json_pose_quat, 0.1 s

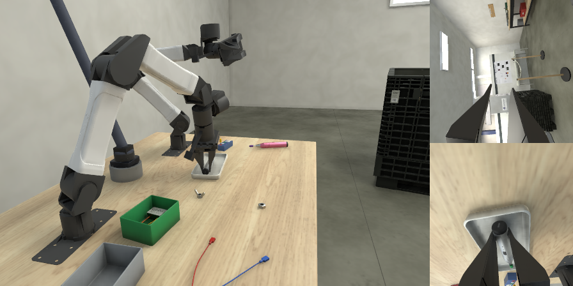R 251 53 845, -1 30 -95, -100 -9 -1, 21. L 325 209 1187, 82 -57 2, 20 26 -94, 30. Camera 502 -761 1194, -25 92 -30, 97 25 -3
{"right": {"position": [0.251, 0.053, 0.845], "rotation": [0.108, -0.730, 0.667, 0.107], "gripper": 0.021}, "left": {"position": [0.325, 0.209, 1.187], "rotation": [0.432, -0.217, 0.667, -0.567], "gripper": 0.030}}

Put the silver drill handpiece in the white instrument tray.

{"right": {"position": [0.251, 0.053, 0.842], "gripper": 0.011}, "left": {"rotation": [0.432, -0.218, 0.667, -0.567]}}
